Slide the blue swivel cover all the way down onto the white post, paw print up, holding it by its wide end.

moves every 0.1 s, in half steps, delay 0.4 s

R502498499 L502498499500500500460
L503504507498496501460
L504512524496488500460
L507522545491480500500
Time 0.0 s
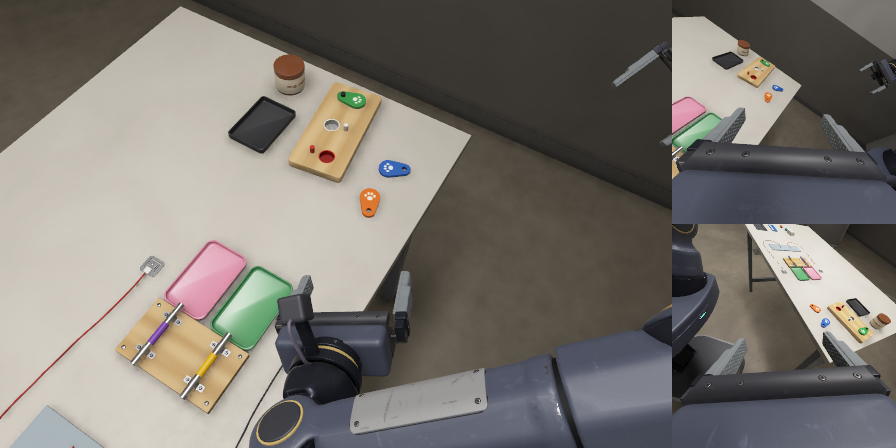C559 R625654398424553462442471576110e704583362 L509642319524543587594469490110e563577272

L508532562487472501461
L511538574486466502500
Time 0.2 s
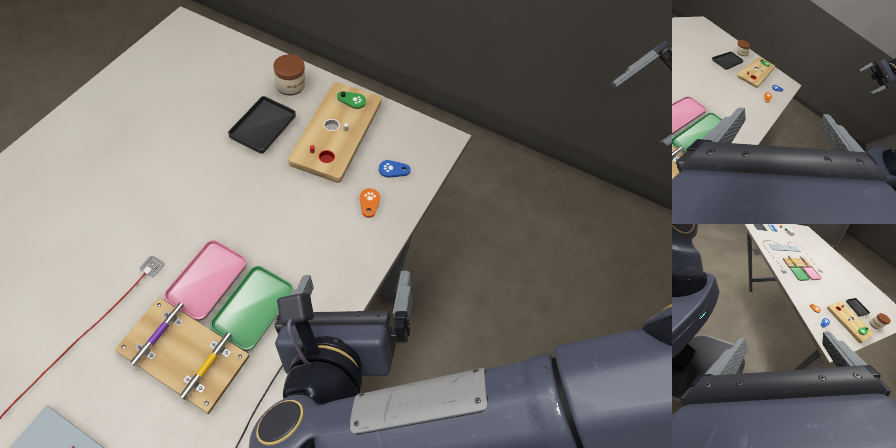C559 R625653398424553462442471576110e704583362 L509643320522544587595469492106e563577273

L513540578486462502500
L516540579485462500500
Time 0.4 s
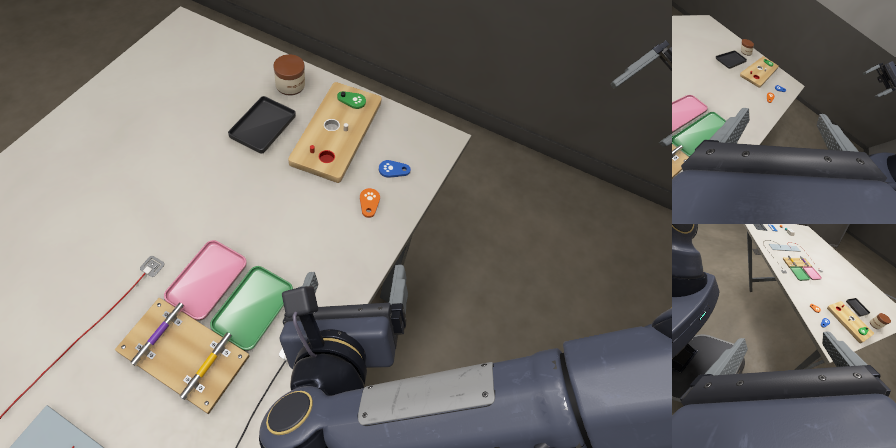C559 R625653398424553462442471576110e704583362 L509645325516547587595468500077e565576273

L514540575485464500500
L516540574486466502500
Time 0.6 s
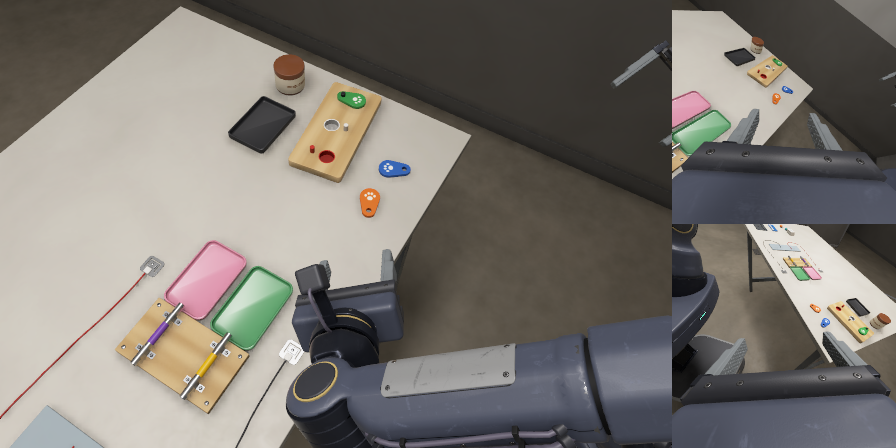C559 R625654398424553462442471576110e704583362 L510650334504551586594469513059e570574273

L515540572487468501500
L516538570487468501500
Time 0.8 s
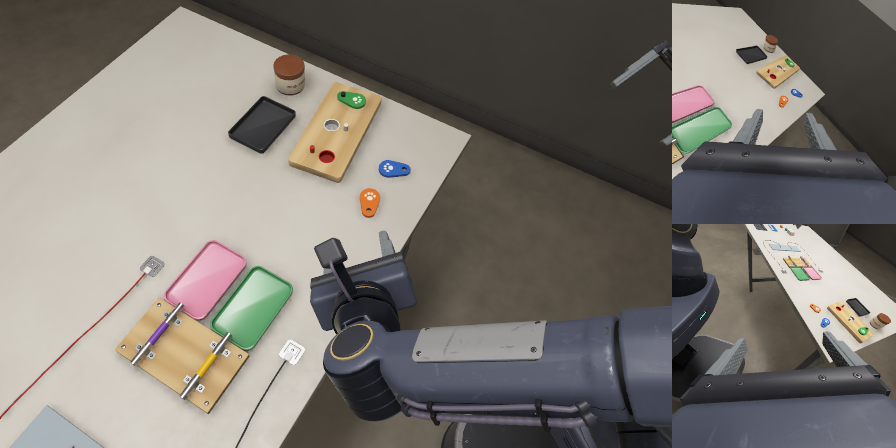C559 R625654398424553462442471576110e704583362 L512654342494556583592470527059e573573273

L518538569487468501500
L520536568487470501500
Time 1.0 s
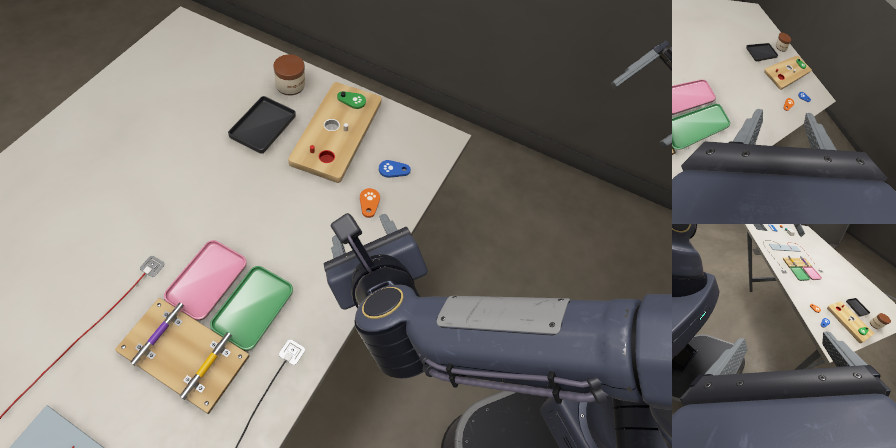C559 R625654398424553462442471576110e704583362 L513657348486559580589472536059e574573272

L520538570487470501500
L521538572487470501500
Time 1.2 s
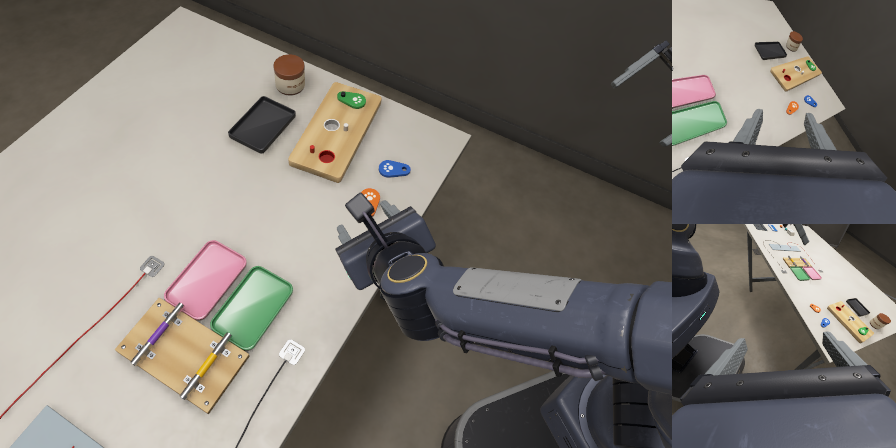C559 R625653398424553462442471576110e704583362 L514661355478562575584474547059e572574272

L524542573487468501500
L526546576487468499500e428540587
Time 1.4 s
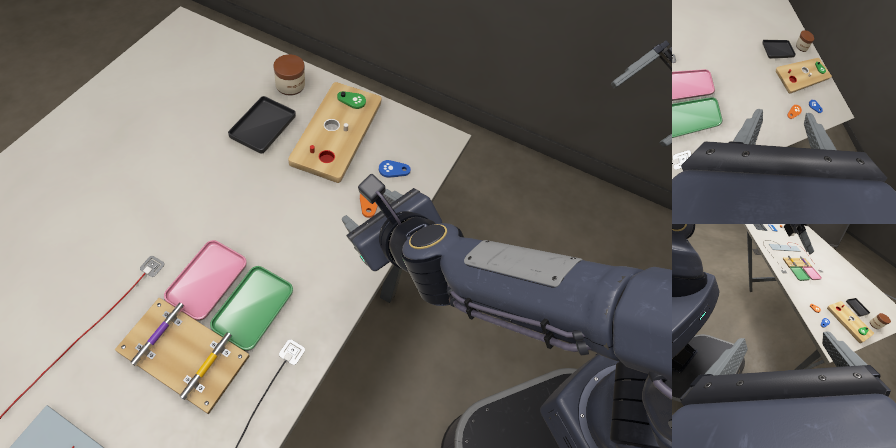C559 R625653398424553462442471576110e704583362 L516666362469565569579476557059e568575274

L528548582487466499500
L530552585486466502500
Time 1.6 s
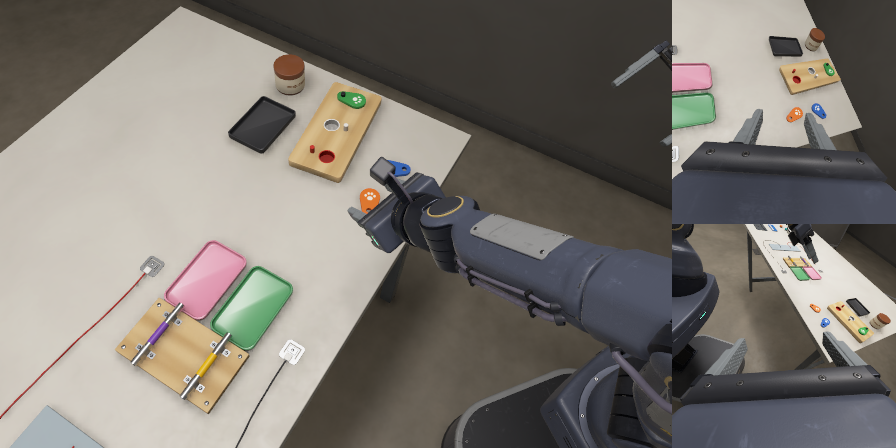C559 R625653398424553462442471576110e704583362 L518670369462568563572479566059e561577278

L532554586486466502500
L534556586486466502500
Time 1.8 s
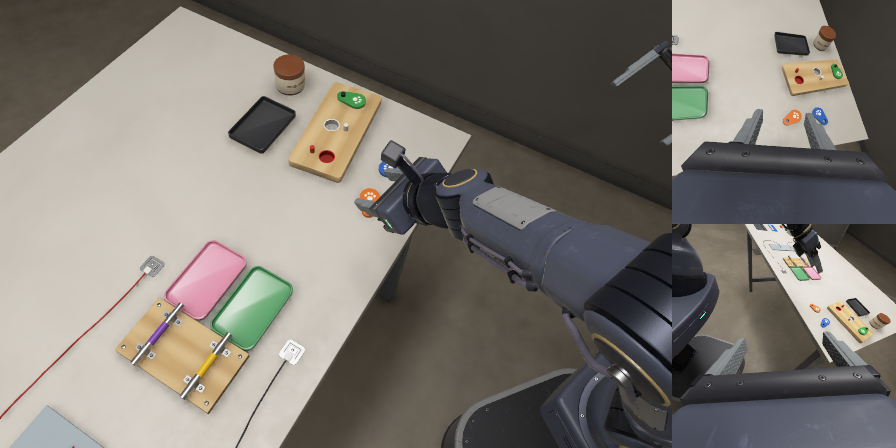C559 R625653398424553462442471576110e704583362 L520674377456571555564482575059e554581286

L536560585487466501500
L533556573488470503500
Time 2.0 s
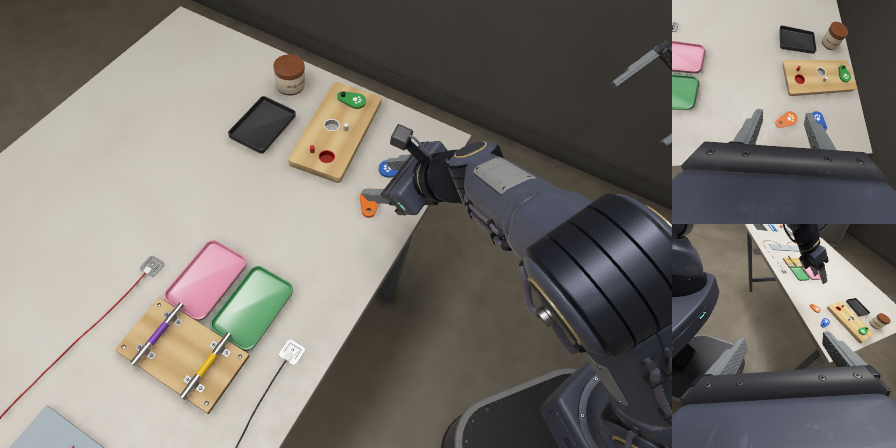C559 R625654398424553462442471576110e704582362 L524681388448574543553488584059e548587299

L528550562490476502500
L524540548492480501500
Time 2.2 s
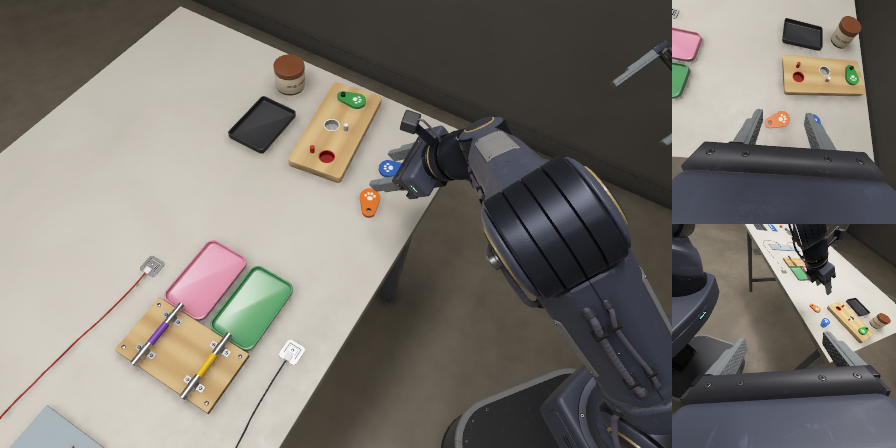C559 R625654398424553462442471576110e704582362 L527686396445576535544491589059e545595314

L516532535496486500500
L510520522498492501500
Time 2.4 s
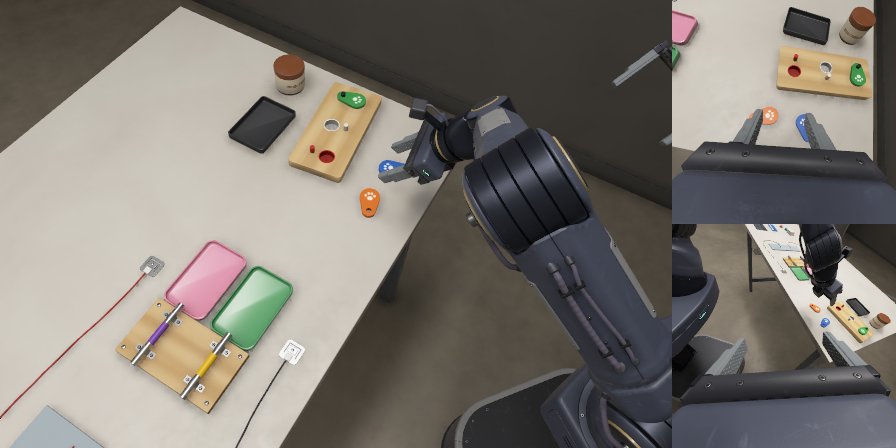C559 R625654398424553462442471576110e704582362 L530692404441577525534495594059e547602327

L506512513498496501500
L505504506500498500500
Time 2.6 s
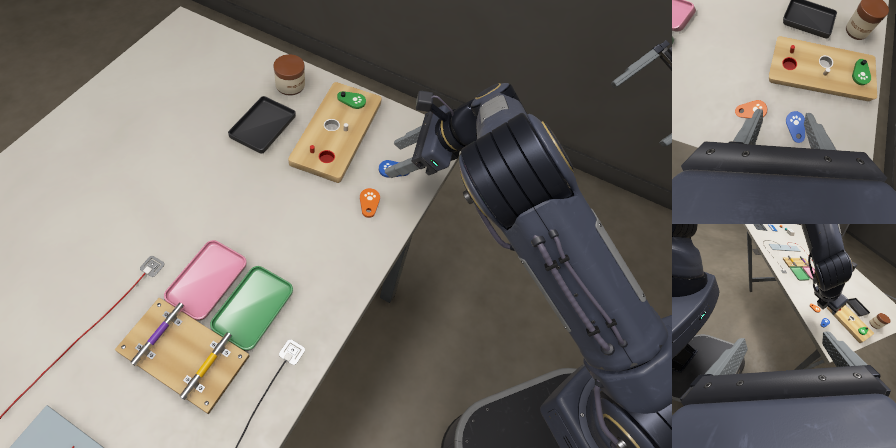C559 R625654398424553462442471576110e704582362 L533697409439577518527499596059e549609336

R501500497
hold
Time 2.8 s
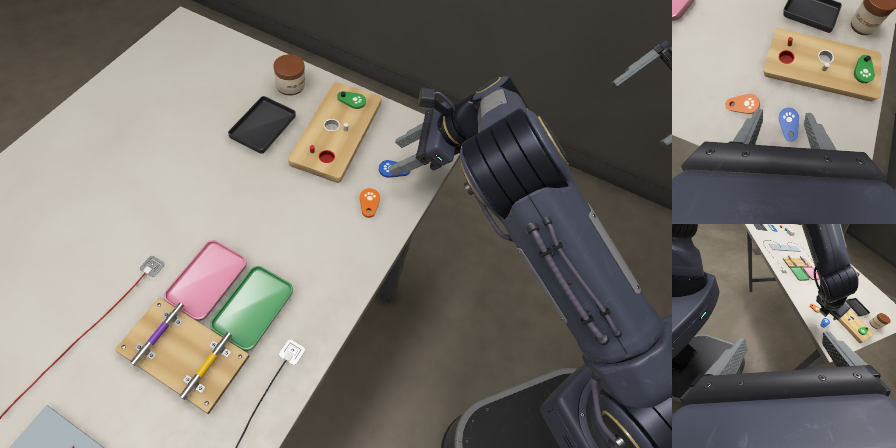C559 R625653398424553462442471576110e704582362 L534700412438577515523500597059e551612339

L499498498500500500500
hold
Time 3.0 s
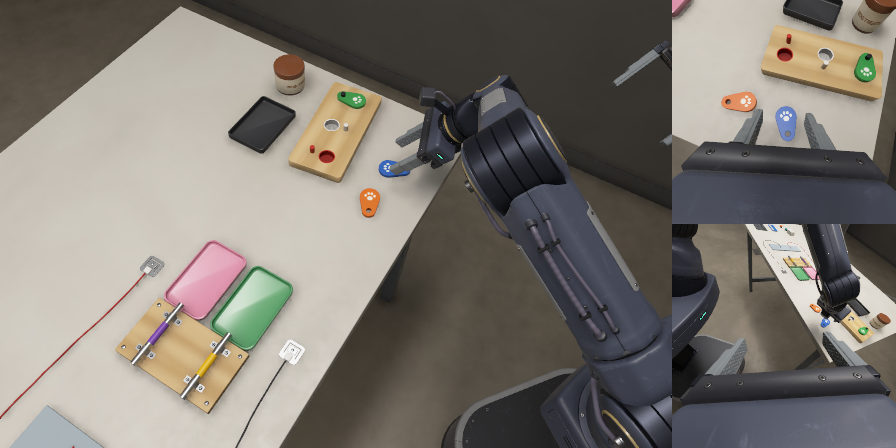C559 R625653398424553462442471576110e704582362 L534700413438577514523501597059e551613341

hold
hold
hold
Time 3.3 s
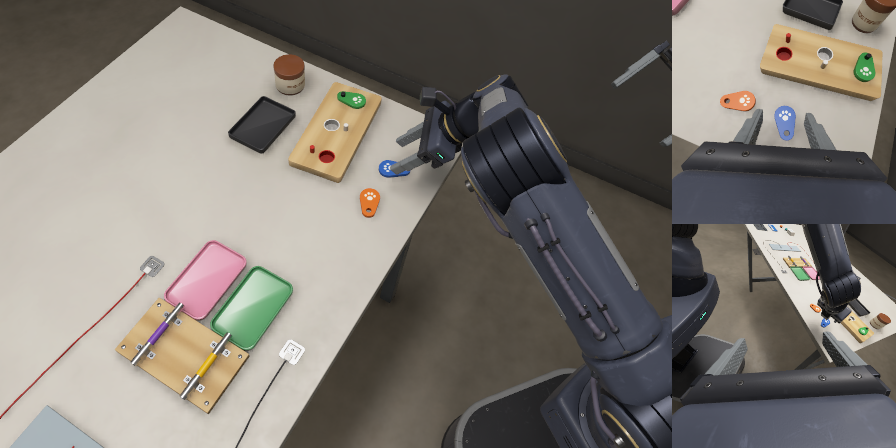C559 R625654398424553462442471576110e704582362 L534700413438577514523500597059e551613341

hold
L501498497
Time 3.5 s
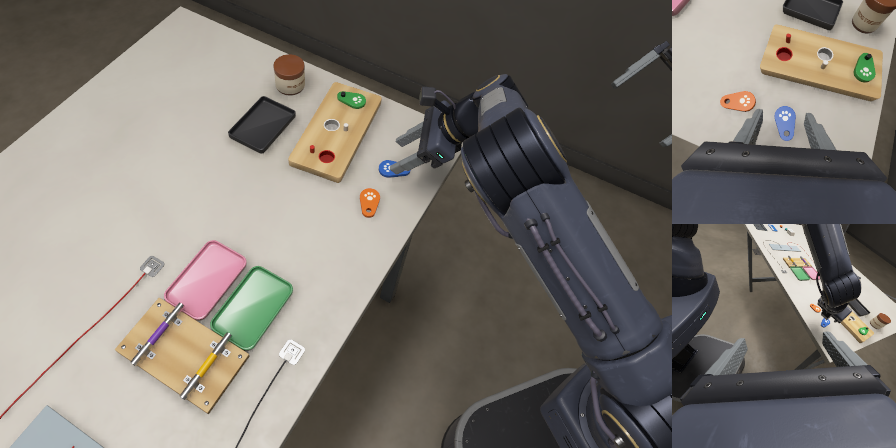C559 R625654398424553462442471576110e704582362 L534700413438577514523500597059e551613341

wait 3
L496504500500498500500
L490514502
L483532506500496500500
L479542507500494500500
L485538505
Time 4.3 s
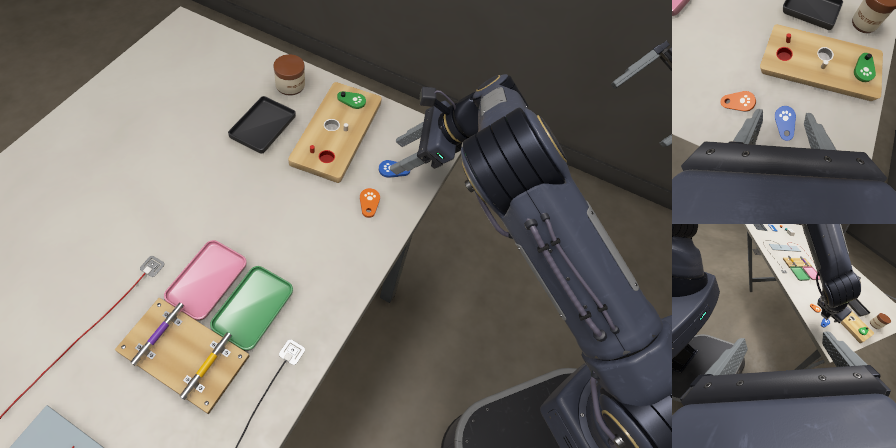C559 R625654398424553462442471576110e704582362 L534700413438577514522500597059e551613341

L492528501
L499516498
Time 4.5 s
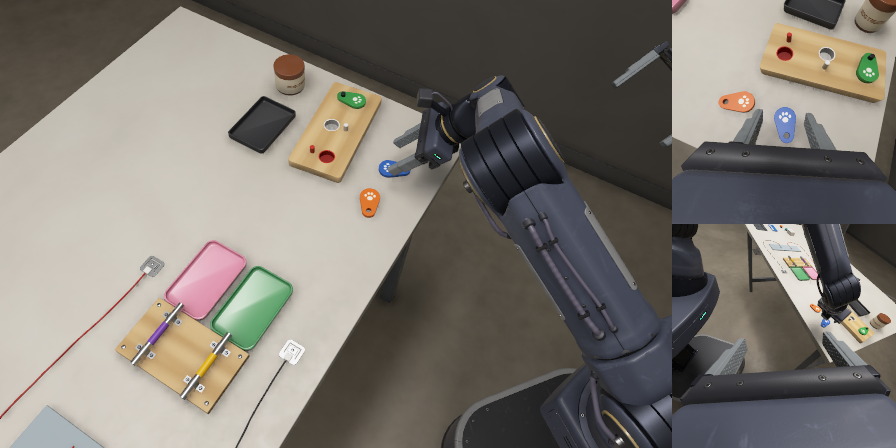C559 R625654398424553462442471576110e704582362 L532703414438578513521500598059e551615342

L499510498
L502506499
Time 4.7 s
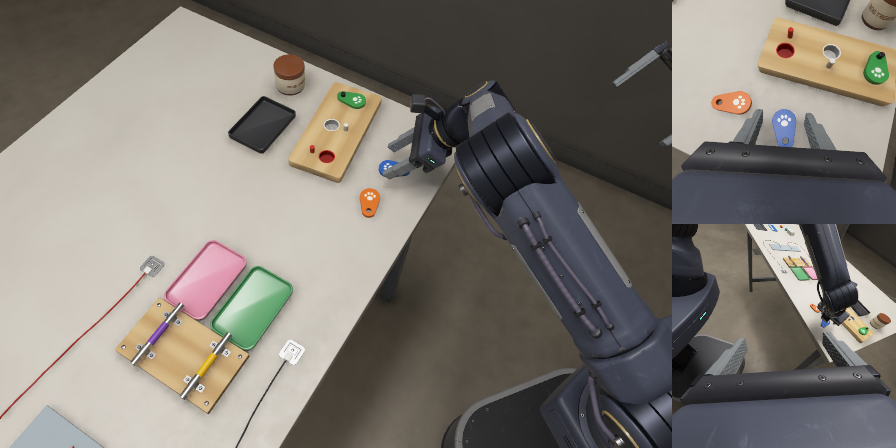C559 R625654398424553462442471576110e704582362 L530708414438578511519501598059e551619344

hold
L501500497
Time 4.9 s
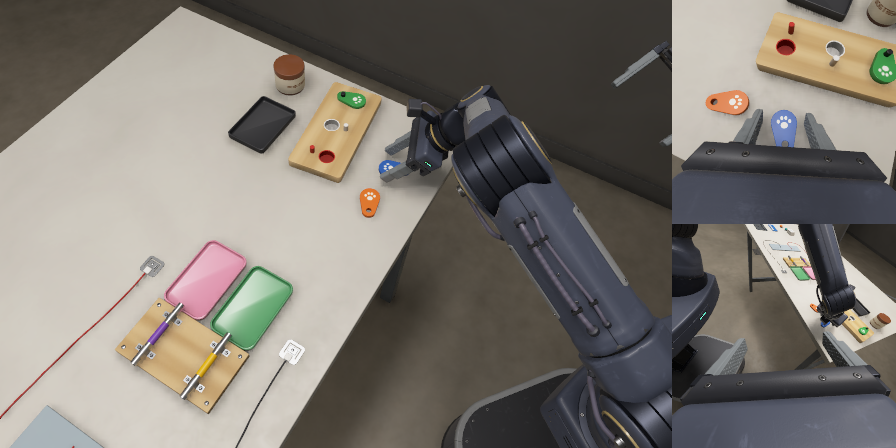C559 R625654398424553462442471576110e704582362 L530710414438578512519501598059e551620345

L499498498
hold
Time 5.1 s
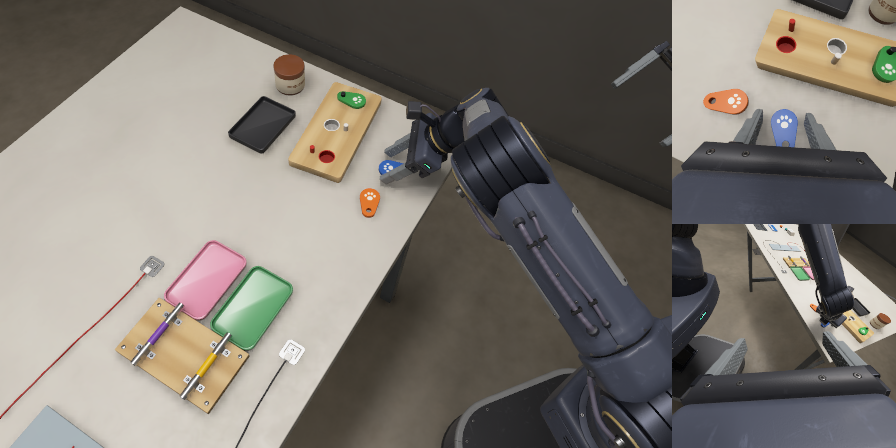C559 R625654398424553462442471576110e704582362 L530711414438578512519501598059e551621345

hold
hold
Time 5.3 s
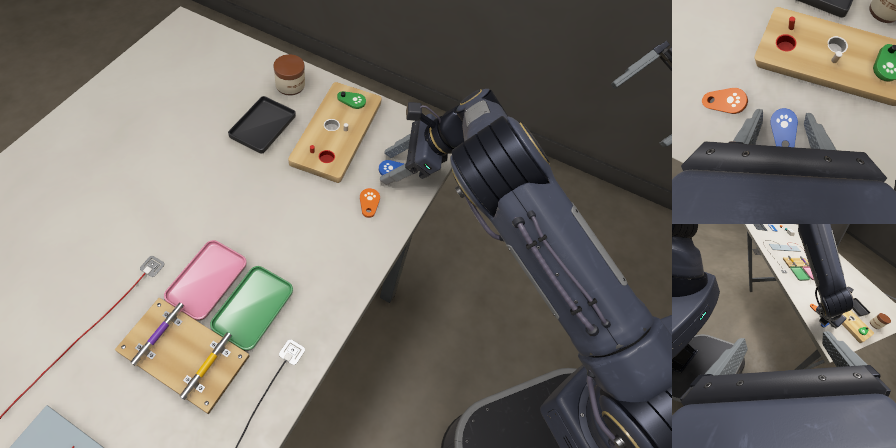C559 R625654398424553462442471576110e704582362 L530711414438578512519501598059e551621345

L501498497500500500460
L501498497500500500460
L501498497500500500460
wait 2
L500498500500500500460
L500498500500500500490
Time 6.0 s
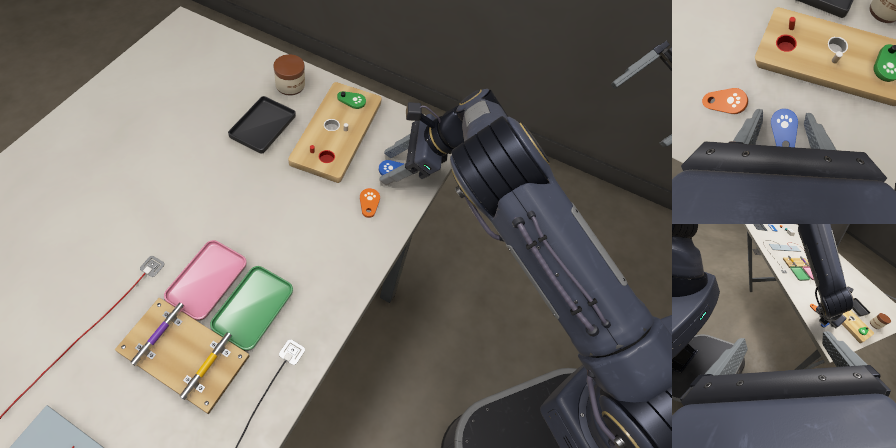C559 R625654398424553462442471576110e704582362 L530711414438578512519501598059e551621345

L502498499502500499490
L501488497502500499490
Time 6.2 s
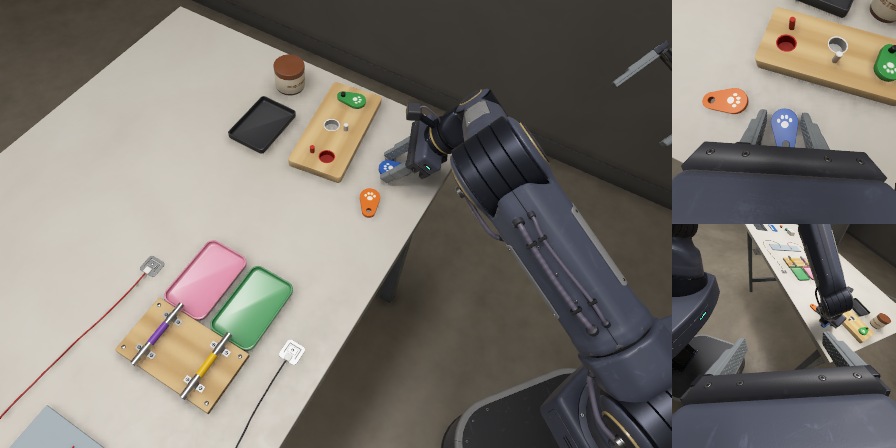C559 R625654398424553462442471576110e704582362 L530711414438578512519501598039e551621345

L499470498
L495450504500506500500
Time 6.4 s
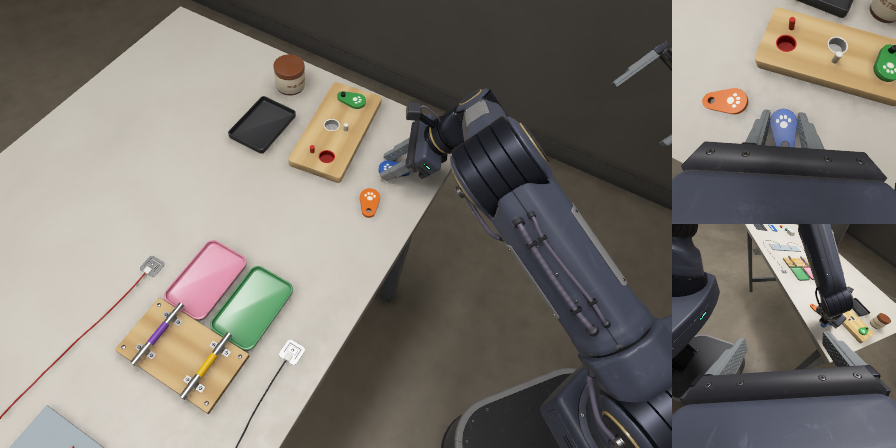C559 R625654398424553462442471576110e704582362 L530711415438578511519501598038e551621345

L491432515500516500500
L477434532500526500500
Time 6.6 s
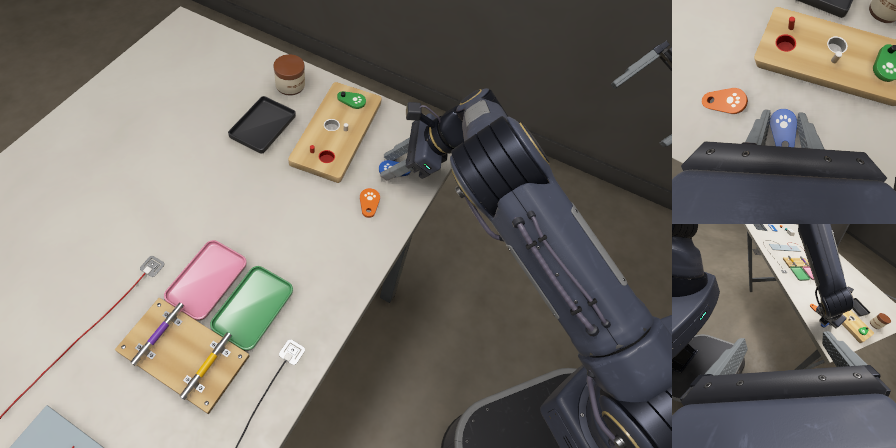C559 R625654398424553462442471576110e704582362 L530710415438578512519500598038e550620344

L459458551501534502500
L451486562501536502500
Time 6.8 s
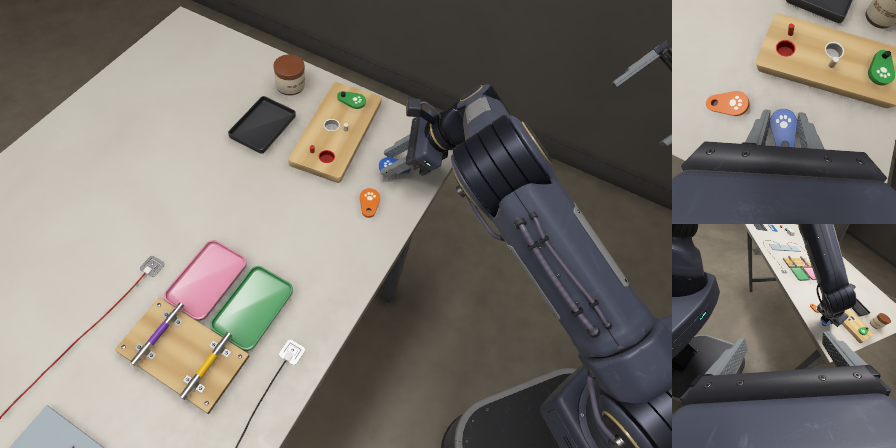C559 R625654398424553462442471576110e704582362 L530706415438578513520500598038e550618343

L455506555500532500500
L464514542500522500500
